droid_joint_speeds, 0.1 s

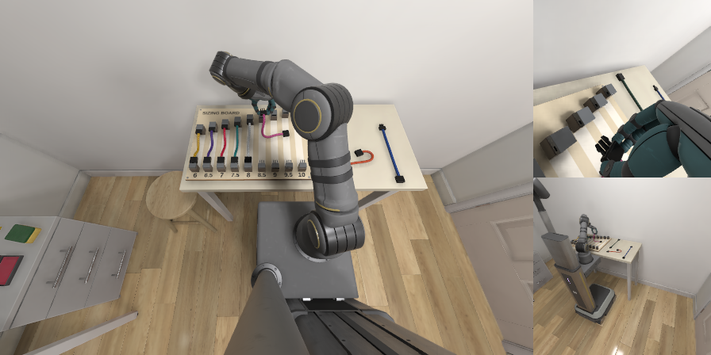R joints -12 40 33 75 -52 94 127, 496 170 912, -1 -1 -100, 23 -97 0, 21, tips 13 22 104, 17 55 105, 3 55 106. Torso joints 467. Base. Head 0 66. Camera -1 159 1415, 41 0 -91, 0 -100 0

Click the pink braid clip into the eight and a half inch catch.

[-0.15, 0.42, -0.17, -0.29, 0.07, 0.02, 0.41, 0.93, 0.000, 0.000, 0.000, 0.000, 0.000, 0.000, 0.000, 0.000, 0.000, 0.000, 0.000, 0.000, 0.00, 0.00, 0.00]
